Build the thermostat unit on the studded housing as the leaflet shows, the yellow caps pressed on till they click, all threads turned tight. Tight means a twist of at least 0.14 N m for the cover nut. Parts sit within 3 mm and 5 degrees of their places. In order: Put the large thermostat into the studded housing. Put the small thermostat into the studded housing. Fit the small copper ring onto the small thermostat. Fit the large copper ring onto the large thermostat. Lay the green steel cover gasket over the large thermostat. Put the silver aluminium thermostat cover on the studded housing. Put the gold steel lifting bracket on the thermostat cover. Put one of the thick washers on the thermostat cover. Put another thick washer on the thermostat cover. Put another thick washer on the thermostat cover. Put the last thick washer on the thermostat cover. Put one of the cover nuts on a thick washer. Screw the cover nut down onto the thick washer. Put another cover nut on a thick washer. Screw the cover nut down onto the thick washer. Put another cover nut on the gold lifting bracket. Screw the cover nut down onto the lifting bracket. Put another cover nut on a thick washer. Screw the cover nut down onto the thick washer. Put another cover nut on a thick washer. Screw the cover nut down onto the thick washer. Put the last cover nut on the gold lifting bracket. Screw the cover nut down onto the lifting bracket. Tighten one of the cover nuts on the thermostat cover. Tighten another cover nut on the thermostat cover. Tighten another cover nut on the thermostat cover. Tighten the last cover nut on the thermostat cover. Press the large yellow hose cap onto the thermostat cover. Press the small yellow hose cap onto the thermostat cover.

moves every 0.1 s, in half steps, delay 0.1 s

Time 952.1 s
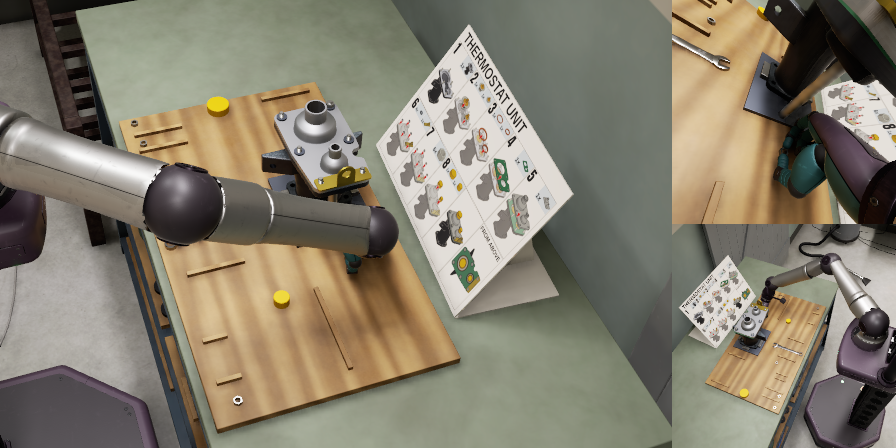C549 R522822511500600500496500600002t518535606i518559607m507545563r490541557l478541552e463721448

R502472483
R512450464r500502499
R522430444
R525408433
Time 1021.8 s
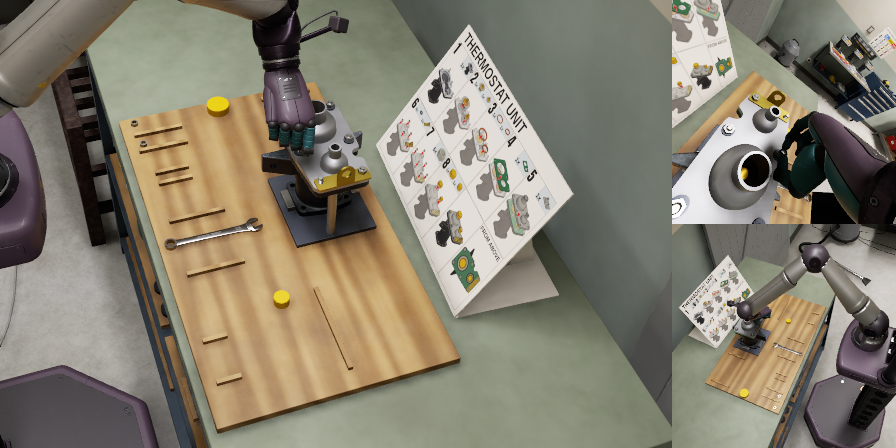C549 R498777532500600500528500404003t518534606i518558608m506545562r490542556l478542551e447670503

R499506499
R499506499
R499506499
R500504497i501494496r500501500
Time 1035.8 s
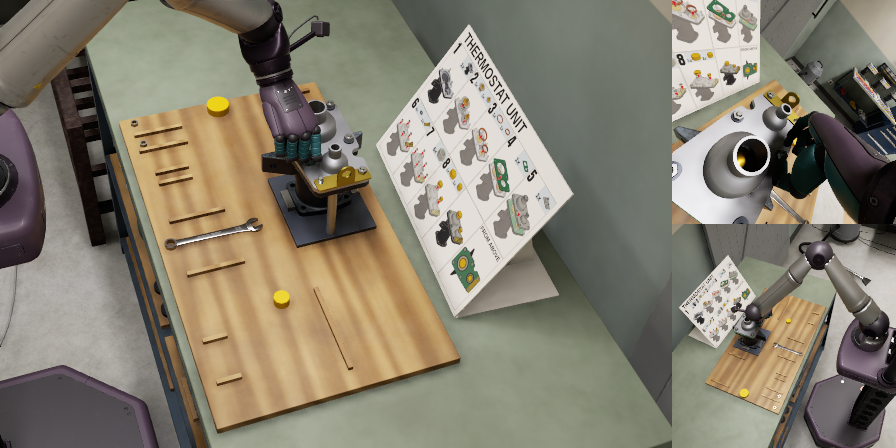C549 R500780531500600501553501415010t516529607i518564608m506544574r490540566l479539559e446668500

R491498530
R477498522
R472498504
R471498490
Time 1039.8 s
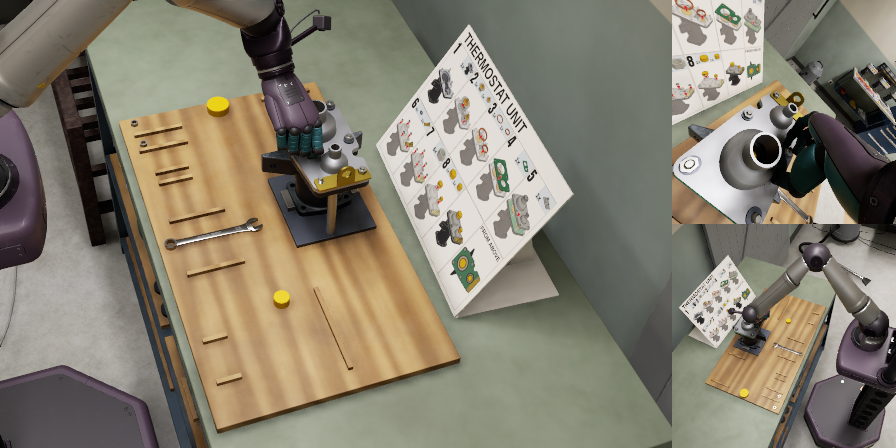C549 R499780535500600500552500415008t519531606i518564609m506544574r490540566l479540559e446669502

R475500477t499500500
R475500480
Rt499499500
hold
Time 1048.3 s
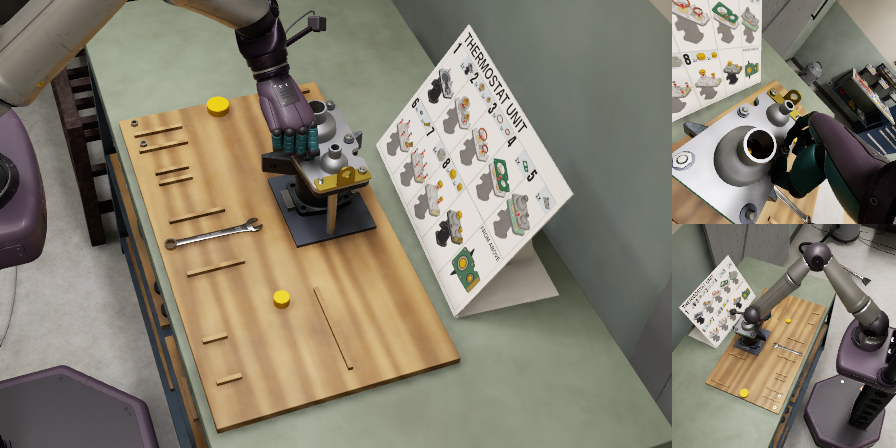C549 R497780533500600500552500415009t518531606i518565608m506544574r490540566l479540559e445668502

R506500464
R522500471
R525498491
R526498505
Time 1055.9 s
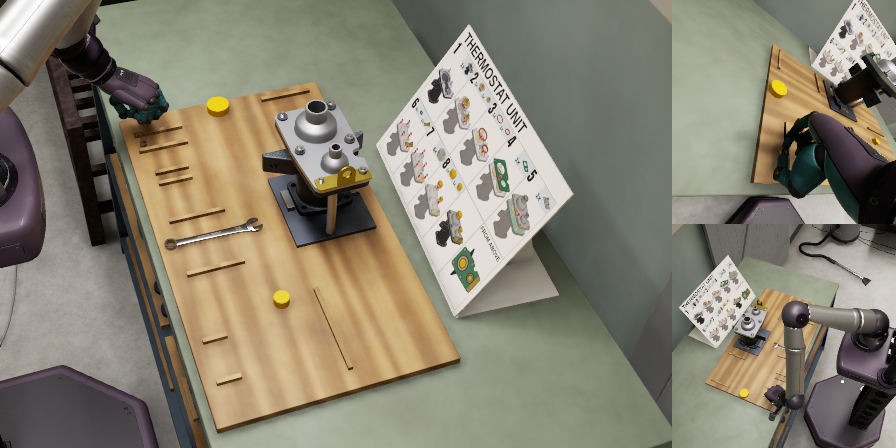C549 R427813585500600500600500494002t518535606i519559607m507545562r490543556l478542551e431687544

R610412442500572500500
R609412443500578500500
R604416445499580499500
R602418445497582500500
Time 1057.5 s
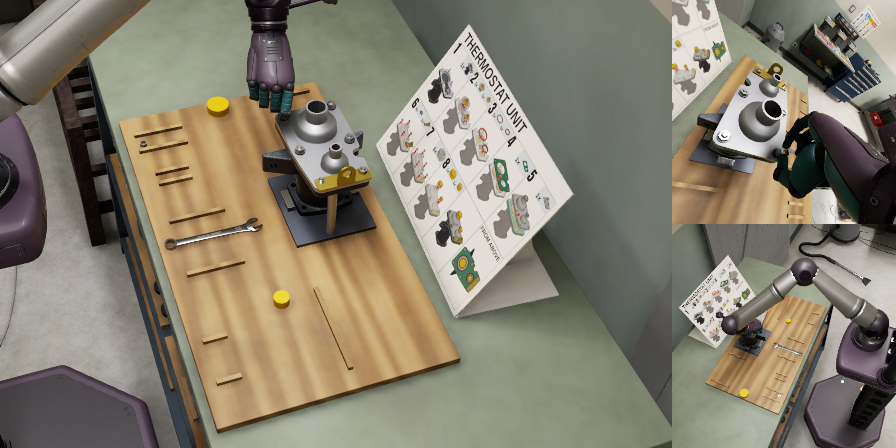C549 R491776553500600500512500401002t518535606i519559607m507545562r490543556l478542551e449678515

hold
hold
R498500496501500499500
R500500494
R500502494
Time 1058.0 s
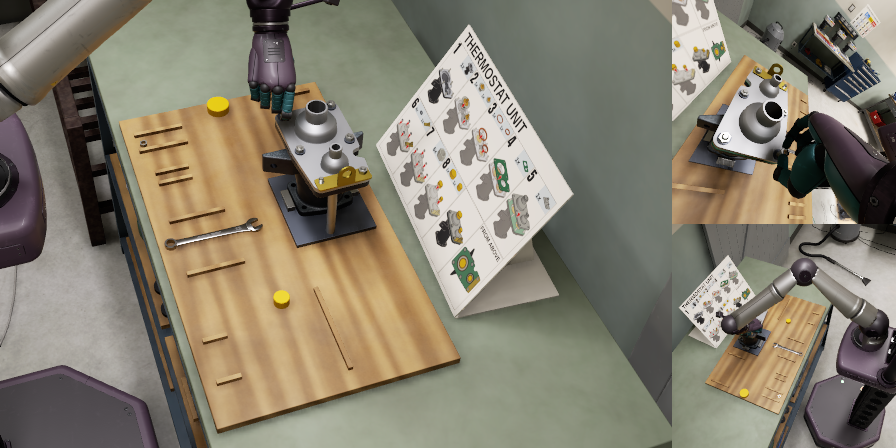C549 R491776553500600500511500401002t518535606i519559607m507545562r490543556l478542551e449678515

R498502496
R500504497
R499506499
R500506497
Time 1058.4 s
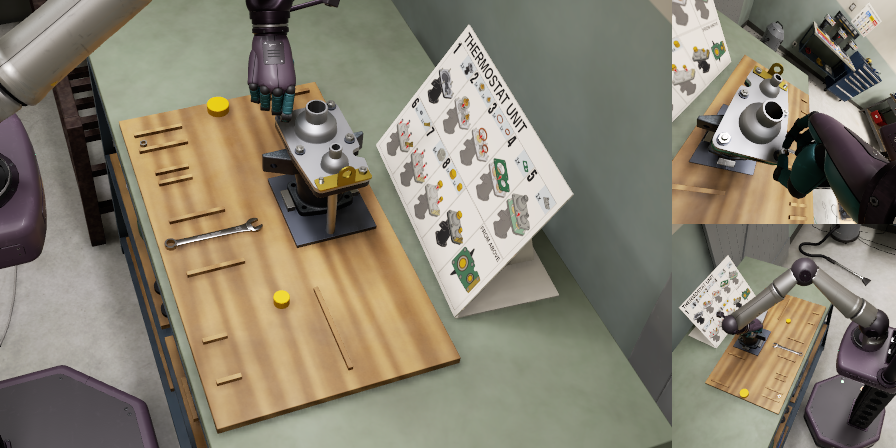C549 R491777553500600500511500401002t518535606i519559607m507545562r490543556l478542551e449678514

R497506497
hold
hold
R500500497
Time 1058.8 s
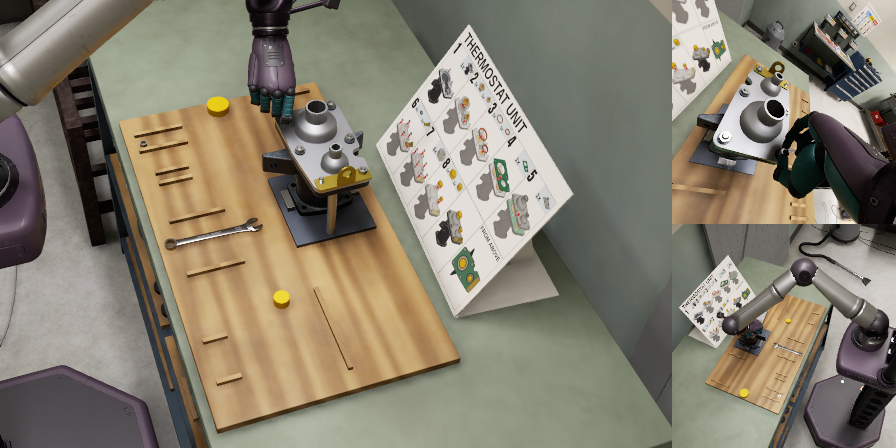C549 R491778553500600500511500401003t518535606i519559607m507545562r490543556l478542551e449679515

hold
hold
Rt500502499i500497499
Rt501500500i500499500
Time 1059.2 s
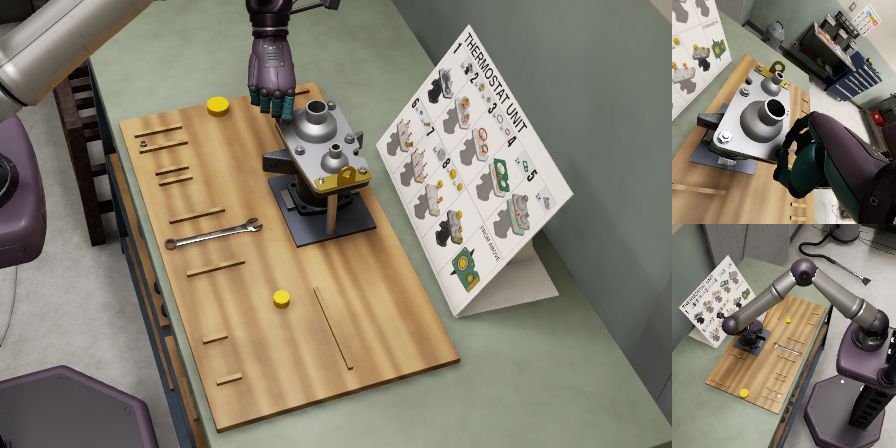C549 R491778553500600500512500401003t518534606i519559607m507545562r490543556l478542551e449679515

Rt500498500i500502500
Rt500496501i500504500
hold
Rt500498500m500499502r500499501l500499501
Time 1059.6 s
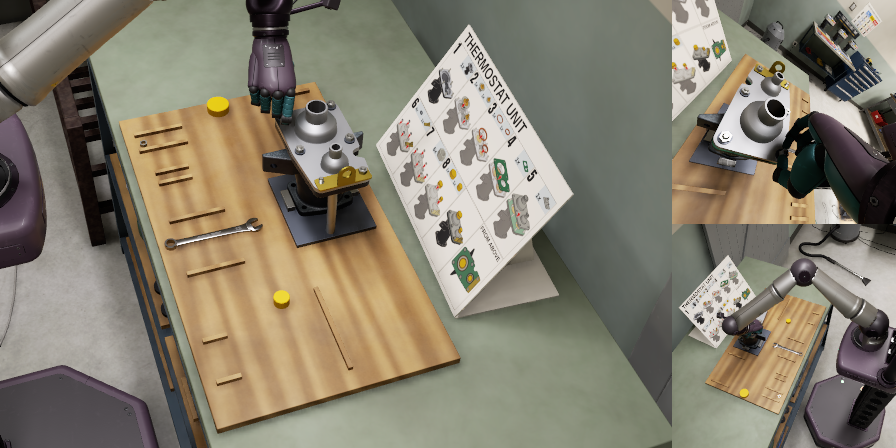C549 R491778553500600500511500401007t518532606i519561607m507545562r490543556l478542551e449679515

Ri500502500m500499506r500500503l501497503
Rm500498507r500498505l500498505
R497502494501498499500i499501500m500499507r500499503
R497506486501494499500m500500506r500497504
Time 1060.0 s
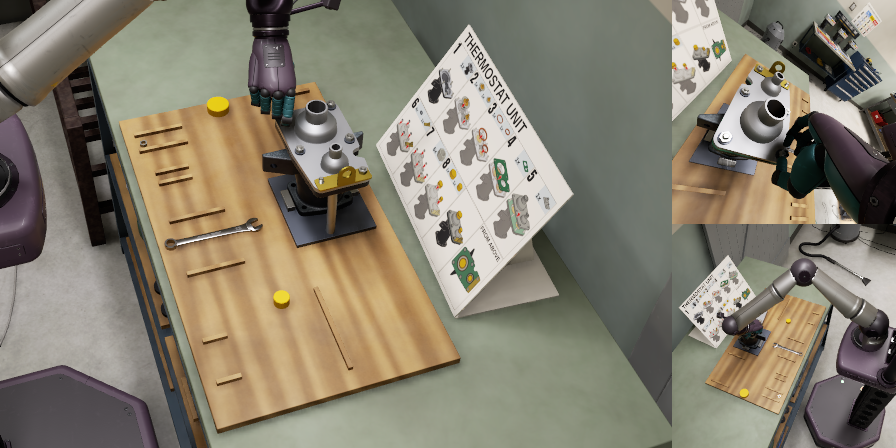C549 R491778553500600500511500401008t518530606i519563607m507543568r490542559l479539554e449679515

R504508481500492500500r500498504l500500502
R514506483
R516504498500496500500t499500500l501500502
R511502521r500501501
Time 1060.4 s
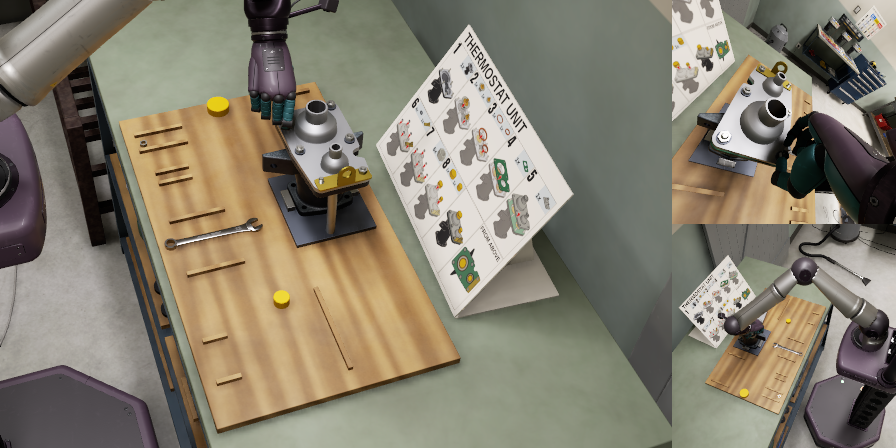C549 R491779552500600500515500401009t518529606i518564608m507543573r490539564l478539557e449679514

R495500531t499501500r500501501l501500502
R481498523r500501501
R473498505m500500501
R469498498
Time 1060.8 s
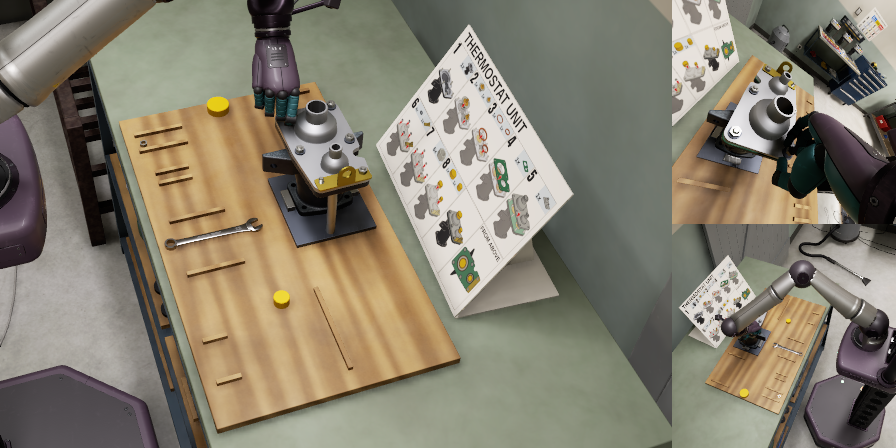C549 R492780555500600500516500401009t517530606i518564608m507543573r490540565l479539559e450681516

R471498487
R483498468
R502498460i500497500
R516498471i500499500
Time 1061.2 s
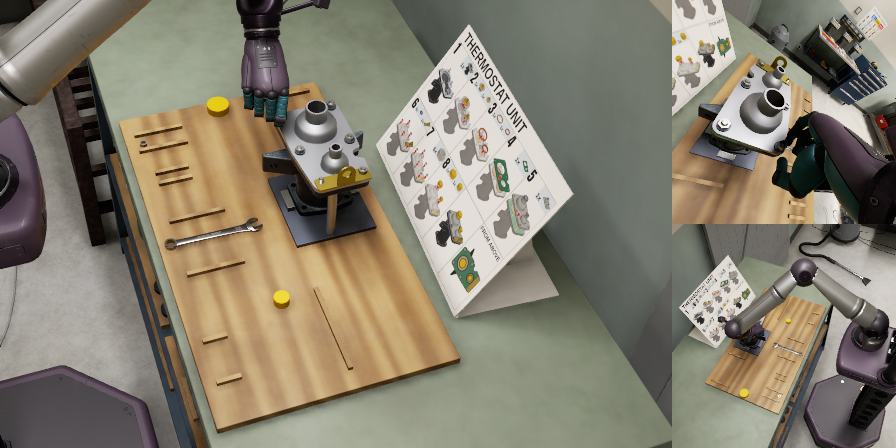C549 R488780554500600501516501401009t517530607i518564608m507543574r490540566l479539559e449678515

R524500489
R530500498t501501500
R527500506
R516498526t504502499
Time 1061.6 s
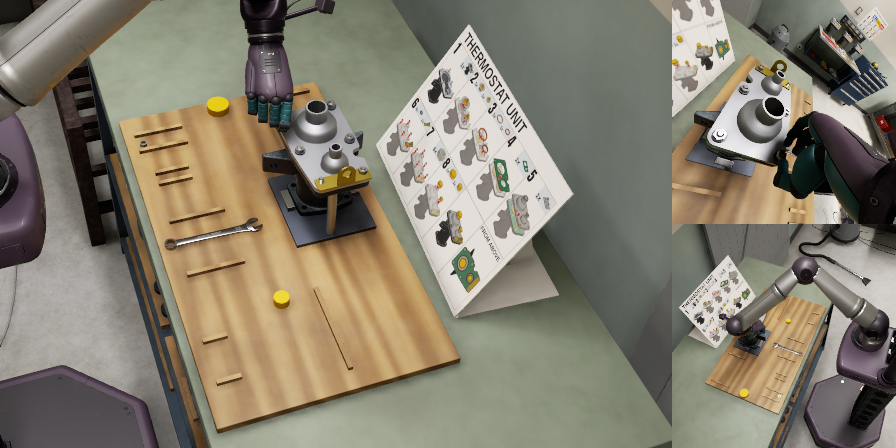C549 R490780551500600501516501401010t515529607i518564608m507543574r490540566l479539559e449678513

R498498531
R481498520
R473498505t499500500
R469498498
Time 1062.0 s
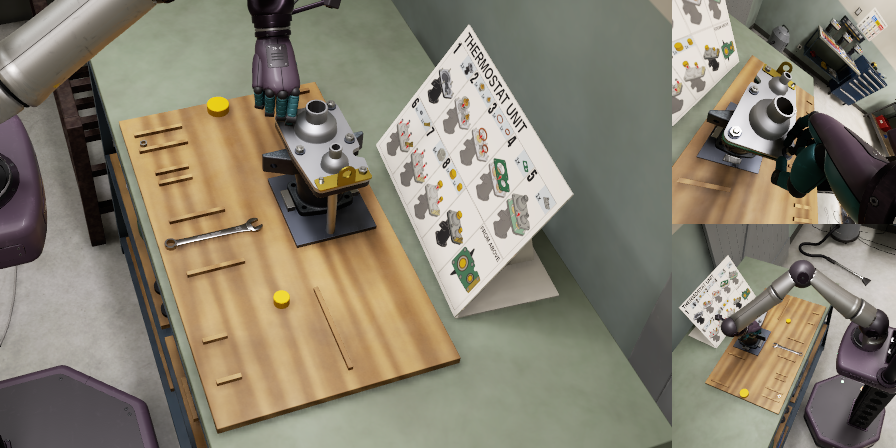C549 R492780555500600500516500401008t519531606i518564608m507543574r490540566l479539559e450680516

R473500488
R483500468
R502500460
R516498471
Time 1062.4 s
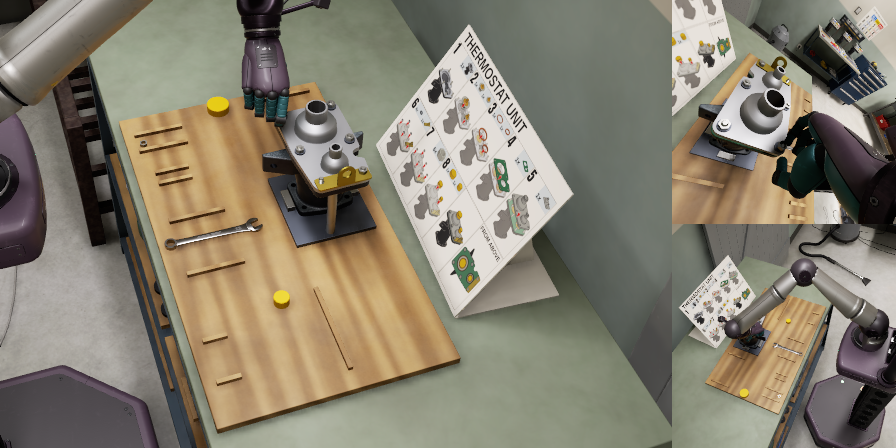C549 R488780552500600500516500401008t517530607i518564608m507543574r490540566l479539559e449677513

R524498489
R528498496
R527498506
R518498525t503501499
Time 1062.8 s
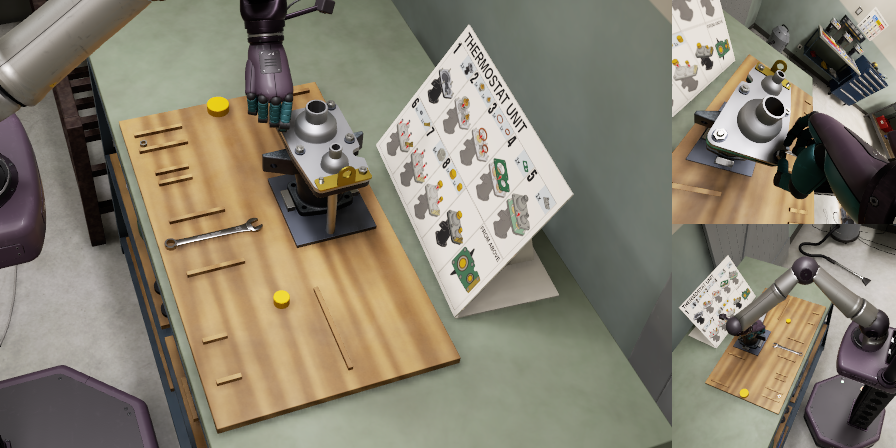C549 R490780551500600501516501401009t515529607i518564608m507543574r490540566l479539559e449678513

R499500530t503502498e497516530
R481500520
R472498506t500501500
R469496498t499500501
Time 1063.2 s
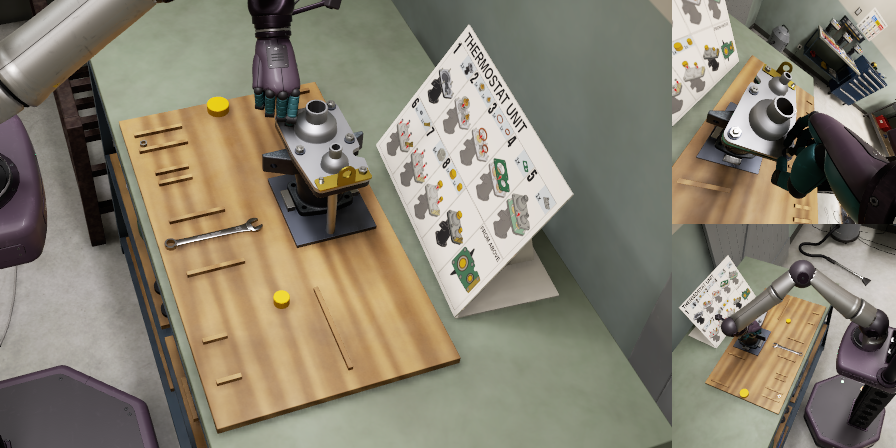C549 R492780555500600500516500401008t518531606i518564608m507543574r490540566l479539559e450680516

R471498490
R485500469
R502500463
R516498471
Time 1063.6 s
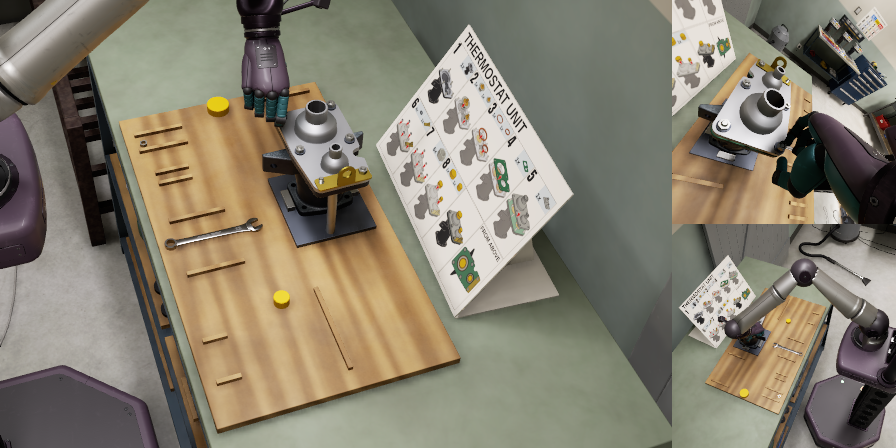C549 R488780553501600500516500401008t517531607i518564608m507543574r490540566l479539559e448677514

R524498489
R528498496
R527498506t503501499
R515498525
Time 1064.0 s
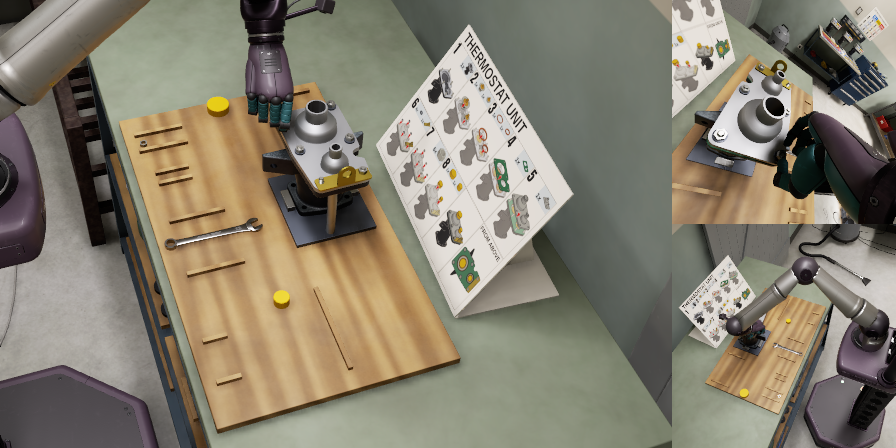C549 R491780551500600501516501401010t515529608i518564608m507543574r490540566l479539559e449678514

R498500531t503502498
R482500522
R473498502t499500500
R469498490
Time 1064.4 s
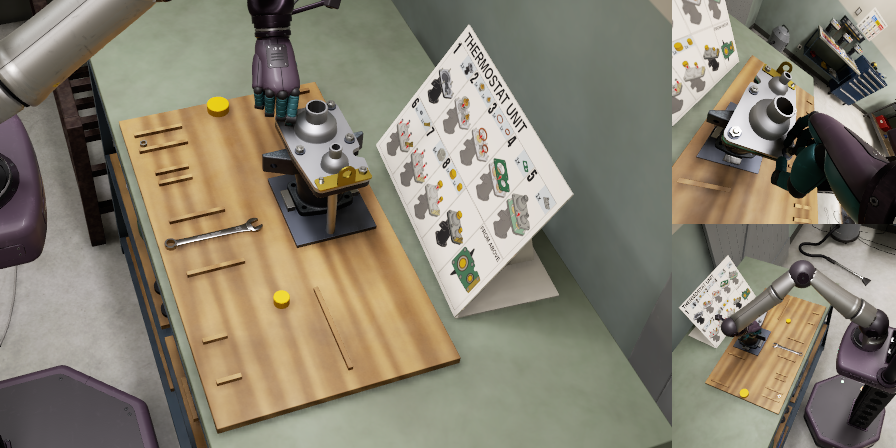C549 R492780555500600500516500401009t519530606i518564608m507543574r490540566l479539559e449680516

R470498488
R479498494
hold
hold
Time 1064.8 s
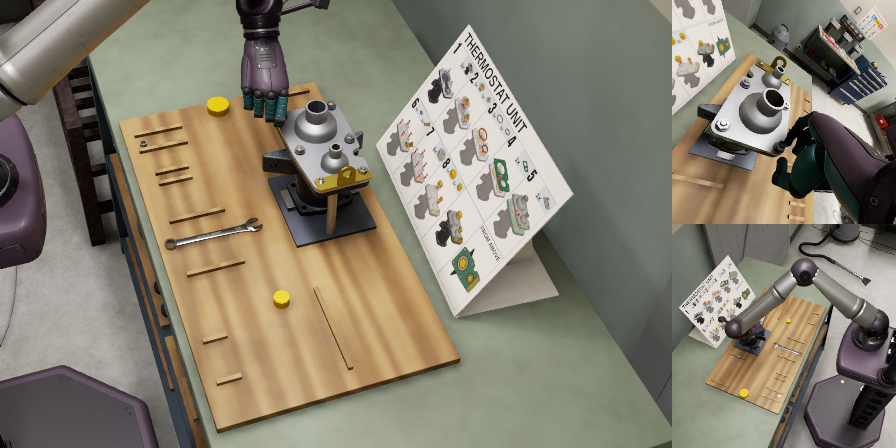C549 R488780554501600501516500401009t517530606i518564608m507543574r490540566l479539559e448678515

hold
R505500483
R510500471499500501500
R518500473
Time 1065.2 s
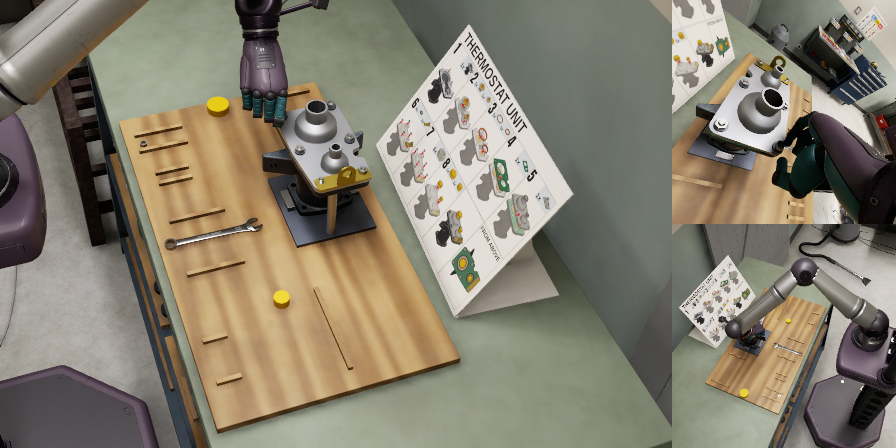C549 R488780553500600500516500401009t517530606i518564608m507543574r490540566l479539559e448678515

R521498484
R524498492
R527498495
R519498512t502502499
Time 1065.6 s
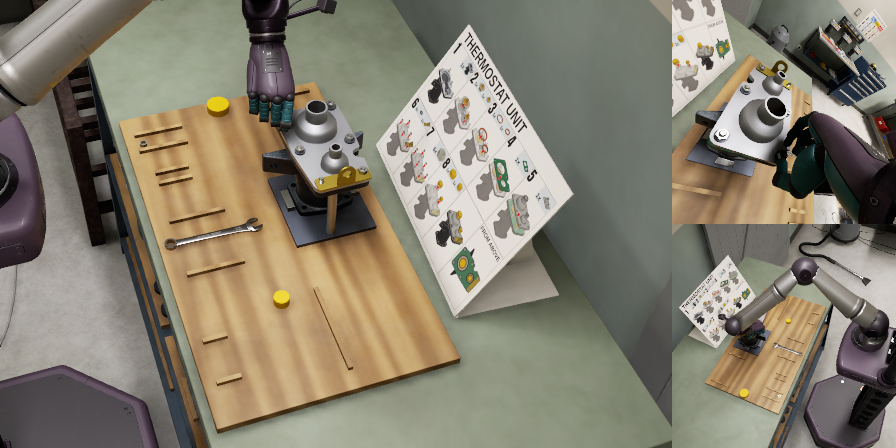C549 R491780551500600500516500401010t516529607i518564608m507543574r490540566l479539559e450679514

R505498530
R488500527
R475500515
R472498501
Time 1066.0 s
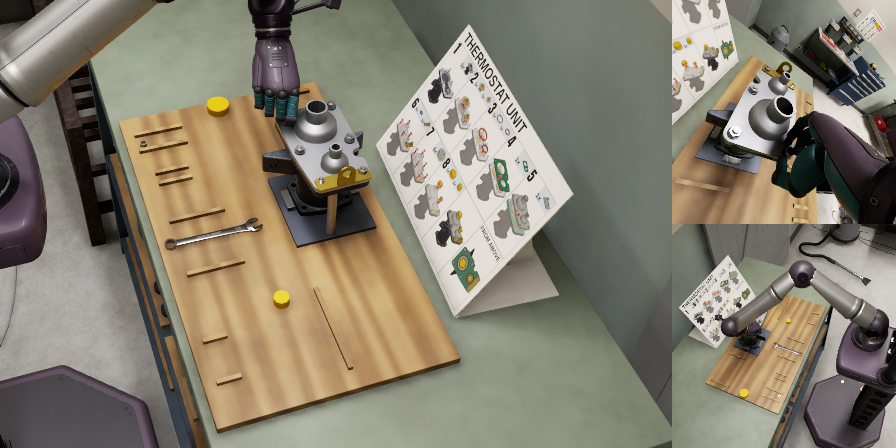C549 R492780555500600500516500401008t518531606i518564608m507543574r490540566l479539559e450681516

R469498495
R478498479
R492500462t499500500
R512498464
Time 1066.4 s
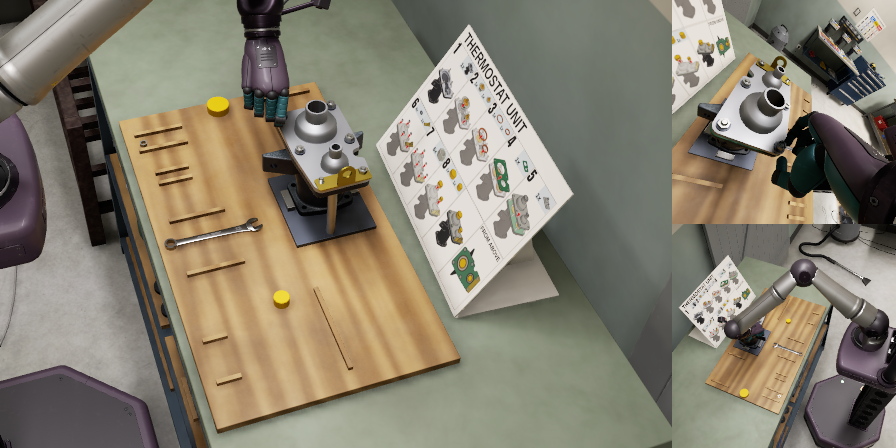C549 R488780553500600500516500401008t518531606i518564608m507543574r490540566l479539559e449678514

R522498480
R527498495
R528500499t502501500
R522498515
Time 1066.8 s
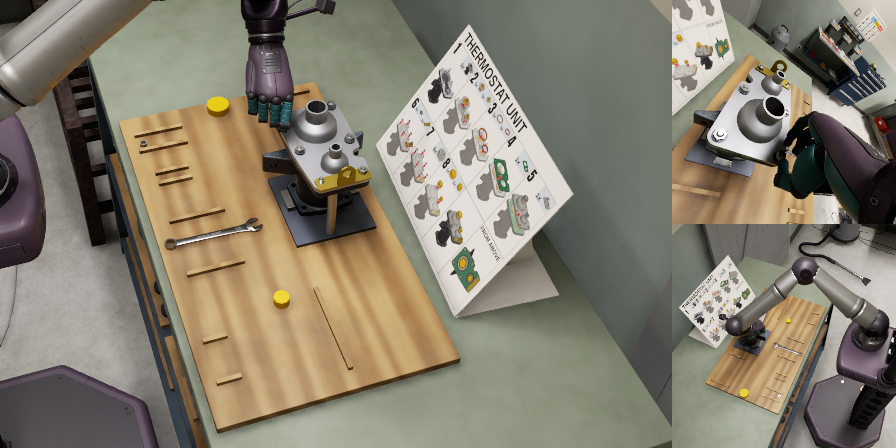C549 R491780551500600500516500401010t515529607i518564608m507543574r490540566l479539559e450679513

R508498529t504502499
R491500527
R475500515t501501499
R470498499t499500500
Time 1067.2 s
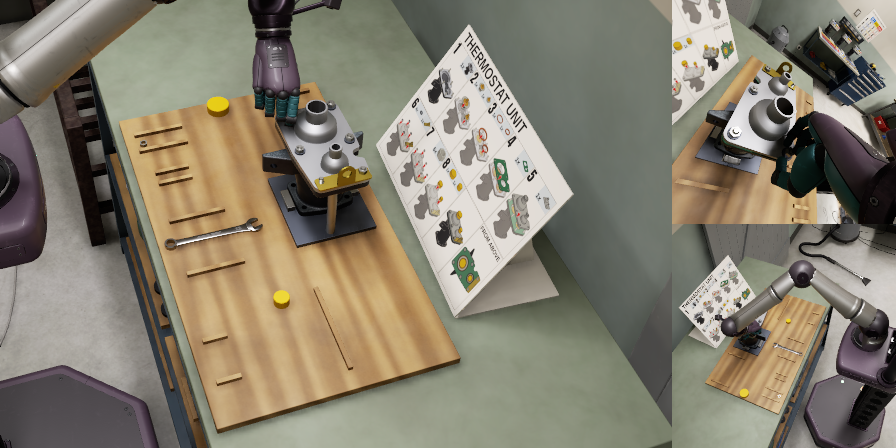C549 R492780555500600500516500401009t518530606i518564608m507543574r490540566l479539559e450681516

R469498495
R478498479
R492500462
R512498464
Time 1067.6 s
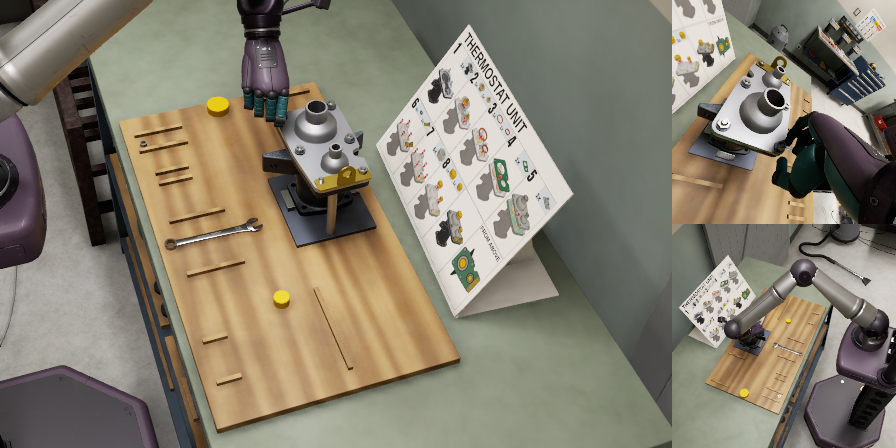C549 R488780553500600500516500401009t517530607i518564608m507543574r490540566l479539559e449678514

R521498481
R527498495
R530498498
R522498515t503501499
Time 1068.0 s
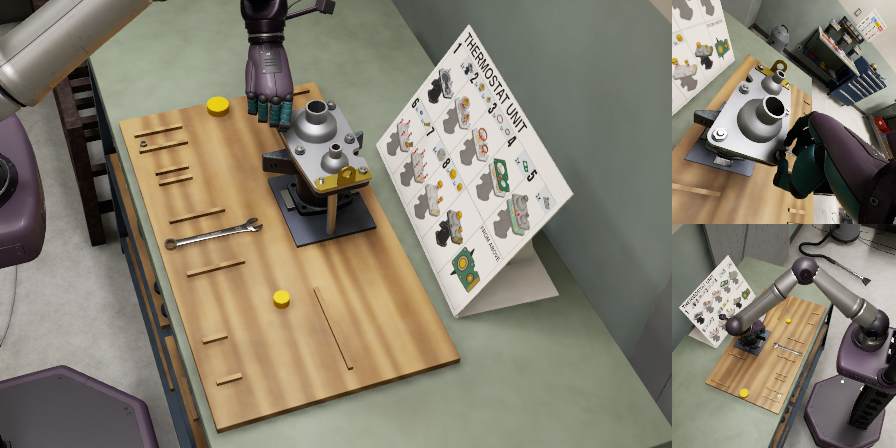C549 R491780551500600500516500401010t515529607i518564608m507543574r490540566l479539559e450679513

R508500529e499520530
R490500529t502502499
R476498513
R470498499t499500500
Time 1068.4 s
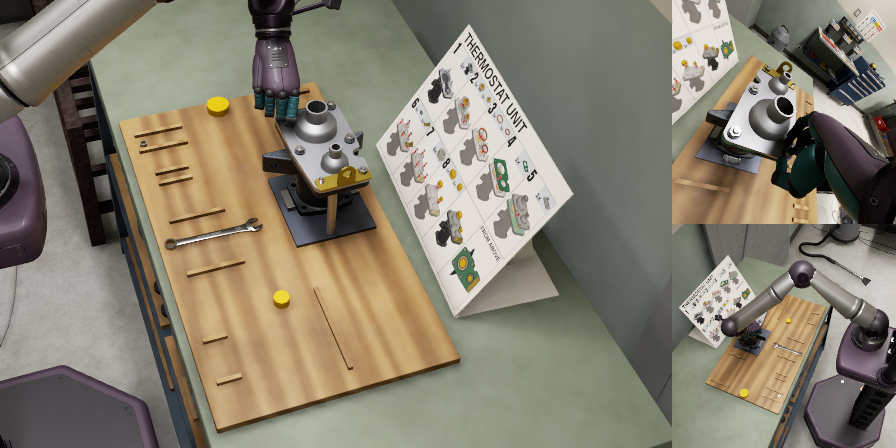C549 R492780555500600500516500401008t518530606i518564608m507543574r490540566l479539559e450681516

R469498495t499500500
R478498479
R492500462
R512498464
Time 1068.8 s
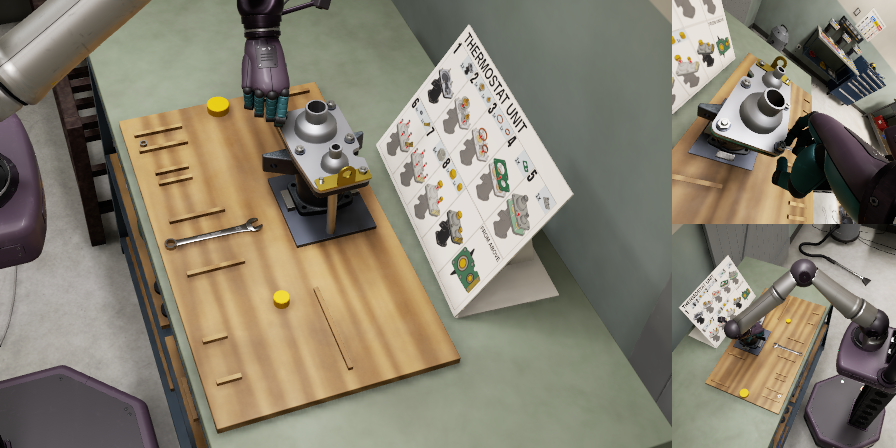C549 R488780553500600500516500401008t517531606i518564608m507543574r490540566l479539559e449678515

R521498481
R527498495
R528498499
R522498515t503501500
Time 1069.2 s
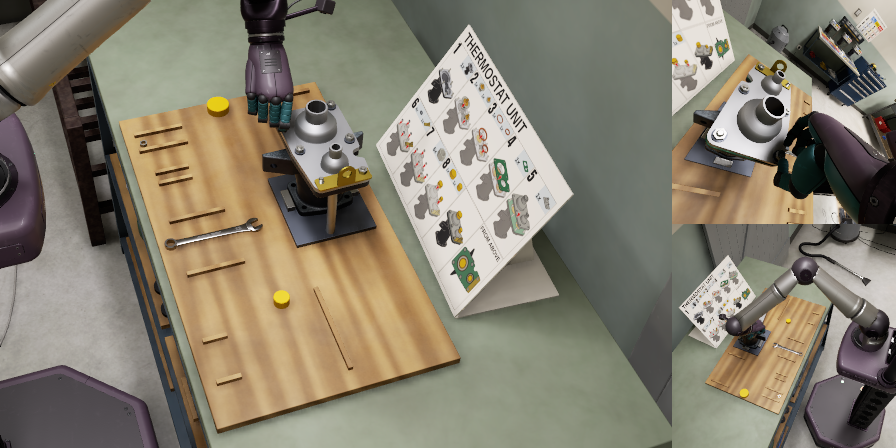C549 R491780551500600500516500401010t515529607i518564608m507543574r490540566l479539559e449678514

R509500531t504502499
R491500527
R476500513t501501499
R470498494t499500500
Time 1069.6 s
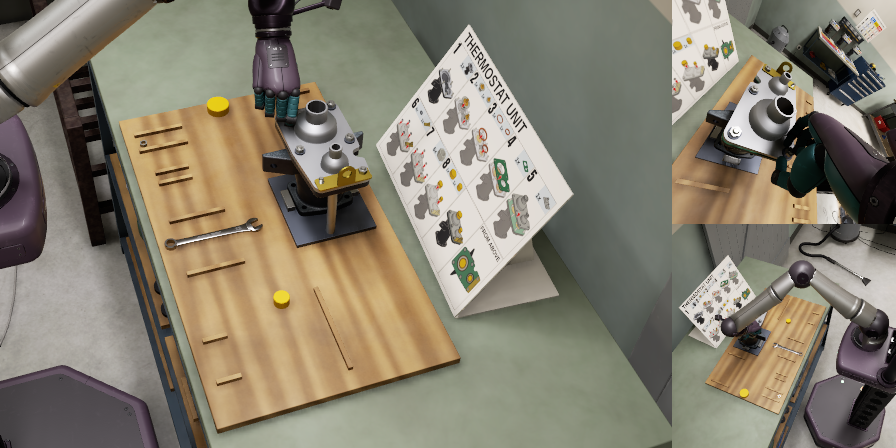C549 R492780555500600500516500401008t519531606i518564608m507543574r490540566l479539559e450681516

R467498488
R476498491
R486498495
hold
